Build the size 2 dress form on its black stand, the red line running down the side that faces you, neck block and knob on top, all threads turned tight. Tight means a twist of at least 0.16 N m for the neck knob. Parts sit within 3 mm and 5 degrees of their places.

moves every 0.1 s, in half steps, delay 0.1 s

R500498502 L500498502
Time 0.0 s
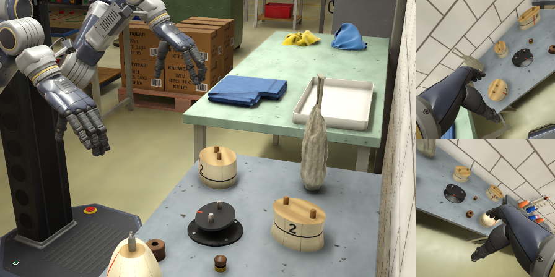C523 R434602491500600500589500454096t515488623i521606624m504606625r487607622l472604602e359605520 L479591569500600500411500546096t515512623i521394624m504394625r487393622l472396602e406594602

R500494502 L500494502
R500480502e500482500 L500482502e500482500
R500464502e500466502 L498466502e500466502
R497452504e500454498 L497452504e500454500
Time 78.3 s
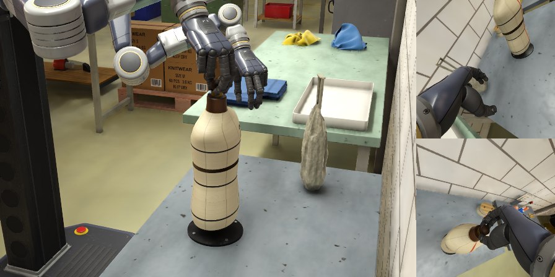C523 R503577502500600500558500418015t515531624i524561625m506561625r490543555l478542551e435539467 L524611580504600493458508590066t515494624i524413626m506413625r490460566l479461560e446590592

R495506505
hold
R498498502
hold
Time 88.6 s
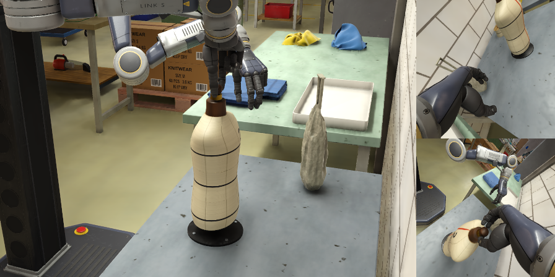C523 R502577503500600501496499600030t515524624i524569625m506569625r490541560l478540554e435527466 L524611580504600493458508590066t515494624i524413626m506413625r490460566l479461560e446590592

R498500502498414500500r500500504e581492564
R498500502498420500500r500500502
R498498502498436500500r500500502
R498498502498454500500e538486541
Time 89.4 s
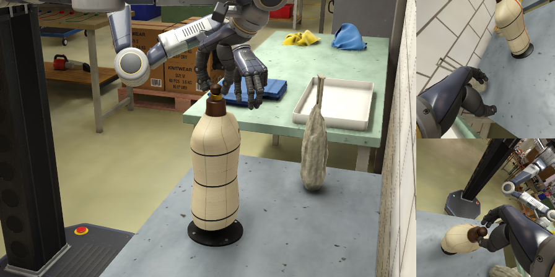C523 R502577503500600500427500569030t515524624i524569626m506569625r490540566l478540559e450524480 L524611581504600493458508590066t515494624i524413626m506413625r490460566l479461560e447590592

Rt500503501i500495500m500496500
Rt500510501i500494500m500495500
Ri500494500m500495500
Rt500500499i500495500m500495500
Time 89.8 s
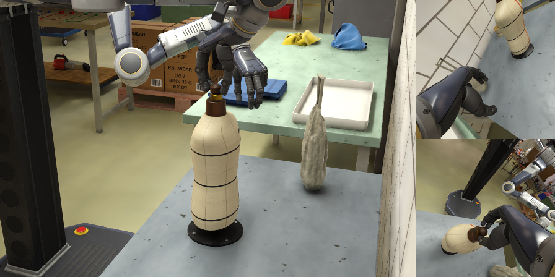C523 R503577503500600500427500569021t515529625i524564626m506565625r490540566l478540559e450524480 L524611580504600493458508590066t515494624i524413626m506413625r490460566l479461560e446590592

Rt501505498i499497499m500499499
Rt501514496i499493498m500496498r500500499l501500499
Rt502524493i498492497m500493497r500500497l501500497
R498498502t503524492i498490496m500492497
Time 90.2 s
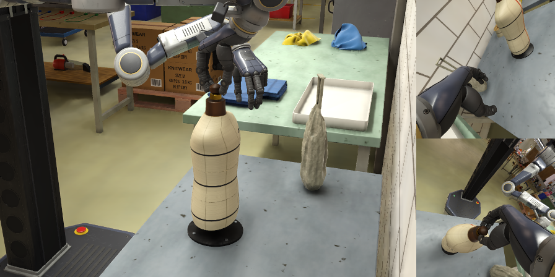C523 R503577503500600500428500569018t515529624i524563626m506562624r490540565l479540559e450524480 L524611580504600493458508590066t515494624i524413626m506413625r490460566l479461560e446590592

R498498502500502500500i498488496r500500497
R498500502500516500500t503522493r500500497l500500498
R498502502500536500500m499492496l500501498
R498502502500566500500r500500497l501501498e457506454
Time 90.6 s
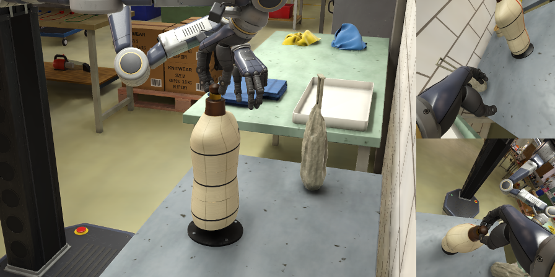C523 R503577503499600500437500578016t514531624i524563625m506562624r490540561l479540555e448525477 L524611581504600493458508590066t515494624i524413626m506413625r490460566l479461560e446590592

R498502502500592500500r500500497l500501498
R496502501500604498500e413508427
R495500503500606498500m500493497r500501498l500500498e403500434 Le500498500
R497500504500608498500e405488446
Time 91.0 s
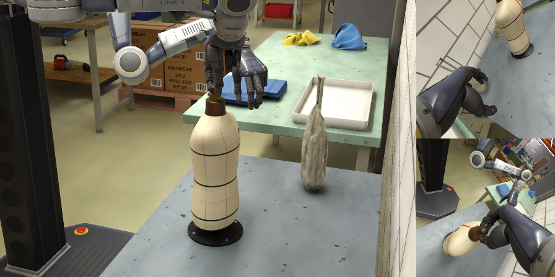C523 R502577503500600499505501600016t514531624i524562625m505562624r490540558l479541553e430525463 L524611580504600493458508590066t515494624i524413626m506413625r490460566l479461560e446589593

R497500504502608500500r500501498l500501498
R497500504502604498500e425456474
R497500504500596498500
R497500504500564498500r499502499
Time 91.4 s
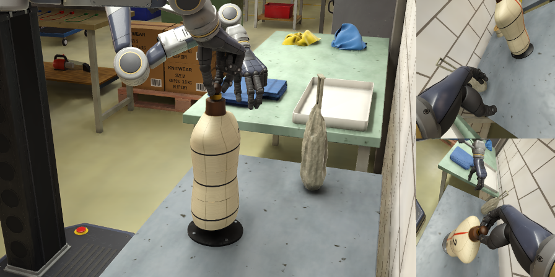C523 R502577503500600500573500568016t513531624i524562625m505562624r491541556l478542551e413515457 L524611580504600493458508590066t515494624i524413626m506413625r490460566l479461560e446590592

R499500506500526498500
hold
hold
hold
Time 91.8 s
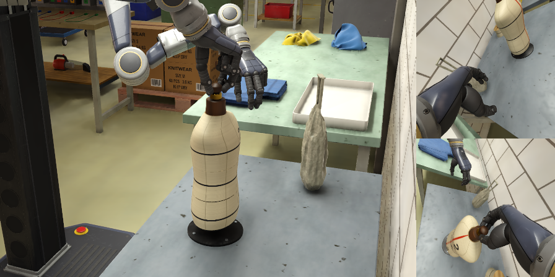C523 R503577503500600501581499559016t513531624i524562625m506562624r490543556l478542551e412512457 L524611580504600493458508590066t515494624i524413626m506413625r490460566l479461560e446590592

hold
R498498502500498500500t503513496i499493498m500495498
R498496502500496500500t501502500i500499500m500499500
R500496502500490500500t500499500i500501500m500501500
R500498502500482500500t500498500i500503500m500503500
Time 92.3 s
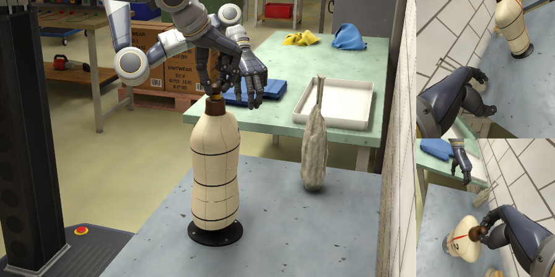C523 R502577503500600501579500561018t514529625i524563626m505562624r490543556l478542551e412514457 L524611580504600493458508590066t515494624i524413626m506413625r490460566l479461560e446590592

R498498502500462500500t500497500i500504500m500504500e520532501
R498498502500442500500t500496500i500505500m500505500r500499501l500499501
R499498504500428500500t501496500m500505501r500499502
R500500502500420500500t501498500m501502501r500498506l501498505e565536523
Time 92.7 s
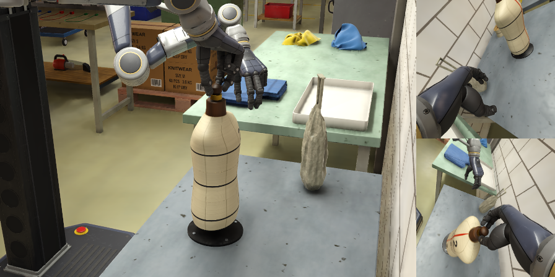C523 R502577503500600501555499584027t513526625i524568626m506567624r490542556l478541551e419523458 L524611580504600493458508590066t515494624i524413626m506413625r490460566l479461560e446590592

R500500502500414500500r500499504l501499503
R500498502498414500500m501500500l501499506e582510544 Le500498502
R497500504498414500500t501500500r500498503
R498498502500414500500r500498504l500499504e581496560
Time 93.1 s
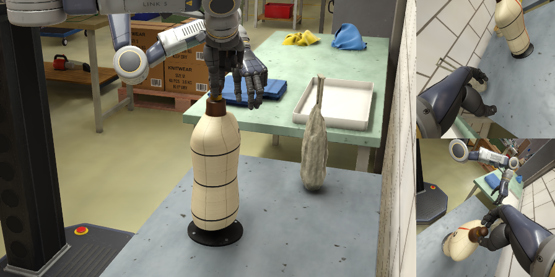C523 R503577503500600501495499600029t514524625i524569626m507569625r490541561l479540556e435526466 L524611580504600493458508590066t515494624i524413626m506413625r490460566l479461560e446590593

R498498502500416500500l500500502
R498496502498422500500r500500502
R498498502498436500500
R498498502498454500500r500501501e536488540
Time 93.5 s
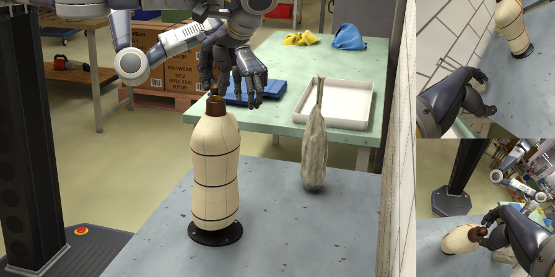C523 R503577503499600501439499579030t515524625i524569626m507569625r490539565l478539559e448525478 L524611580504600493458508590066t515494624i524413626m506413625r490460566l479461560e446590592

R498498502500476500500r500501501
Rr500501501
hold
hold
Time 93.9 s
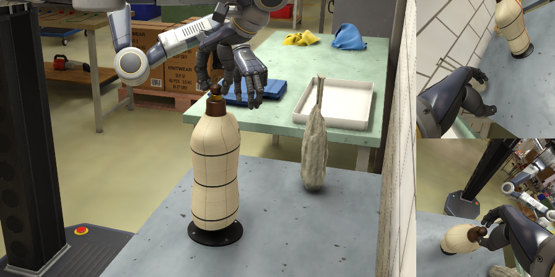C523 R503576503499600501427499569030t515524625i524569626m507569625r490540566l478539559e450523480 L524611581504600493458508590066t515494624i524413626m506413625r490460566l479461560e446590592

R498500502498500500500t500506500i499494500m500495500
hold
Rt500506500i500494500m500495500
Rt500500499i500495499m500495500
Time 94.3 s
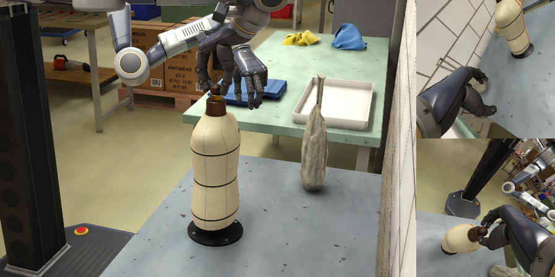C523 R503577503499600500427499569023t515527625i524565626m507566625r490540566l478539559e450523480 L524611580504600493458508590066t515494624i524413626m506413625r490460566l479461560e446590592

Rt500505498i500497499m500499499
Rt501514496i499494498m499496498r500500498l501500498
Rt502522493i498492497m499494496r500500497
Rt502523493i498490497m499492497l501500497
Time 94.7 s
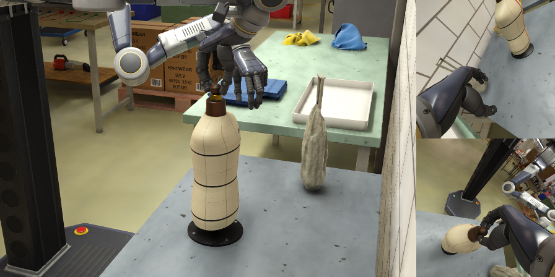C523 R503577503499600500427499569018t515529624i524562625m506562624r490540565l479539558e450523480 L524611580504600493458508590066t515494624i524413626m506413625r490460566l479461560e446590592

R496498501500508500500r500500497
R496500501500524500500i498489496r500500497l500500498
R498502502500550500500t502520493l500500498e469504467
R498502502500582500500r500500497l500500498
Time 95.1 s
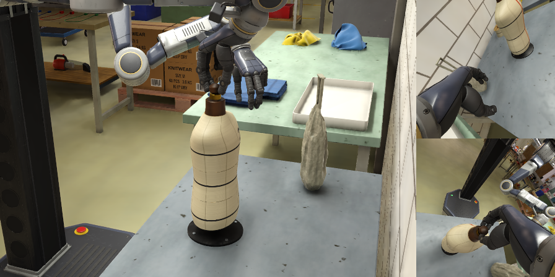C523 R503577503499600500437499577017t515530624i523563625m506562624r490540561l479540556e447524476 L524611581504600493458508590066t515494624i524413626m506413625r490460566l479461560e446590592

R496502501500600500500e416510428
R496500501500606498500r500501497l500501498e408500430
R498500502500608498500
R498500502500608500500e404482452
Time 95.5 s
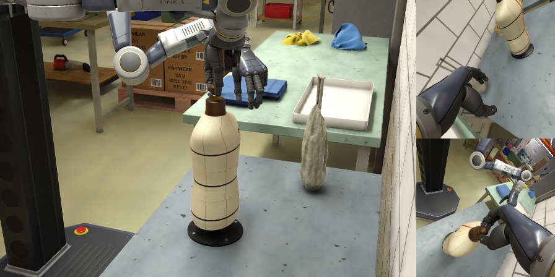C523 R502577503500600500505500600017t514530624i523562625m505562624r490540559l479540553e427524462 L524611580504600493458508590066t515494624i524413626m506413625r490460566l479461560e446590592

R497500504500602498500t504520494r500501498l500501498
R497500504500592498500e438452482
R497500504500582498500
R497500504500554500500r499502499
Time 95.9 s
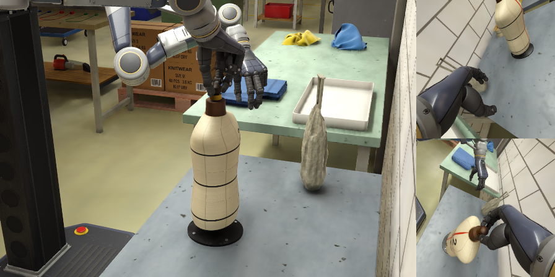C523 R502577503500600500570500571017t514530624i523562625m505562624r490541556l478541551e413514457 L524611580504600493458508590066t515494624i524413626m506413625r490460566l479461560e446590592

hold
R500500502500504500500
hold
hold
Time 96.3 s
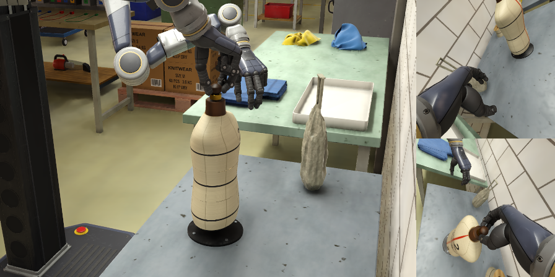C523 R502577503500600501581500558017t514530624i523562625m505562624r490543556l478541551e412511457 L524611580504600493458508590066t515494624i524413626m506413625r490460566l479461560e446590592

hold
R499498504t504516495i499491498m500494498
R499496504500496500500t501506498i500497499m500498499
R499496504500490498500t500499500i500501500m500501500
R500498502500482498500t499498500i500502500m500502500
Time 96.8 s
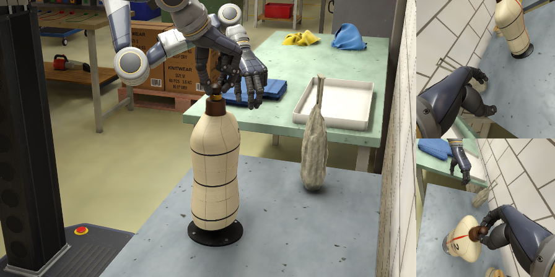C523 R502577503500600501580500560018t514529624i524563625m505562624r490543556l478541551e412512457 L524611580504600493458508590066t515494624i524413626m506413625r490460566l479461560e446590592

R498498502500462500500t500497500i499503500m500503500
R497498504498442500500t500497500i500504500m500504500
R500498502498426500500e554544515
R500498502500418502500t500498500i500502500r500499501l500500501 Le503496494
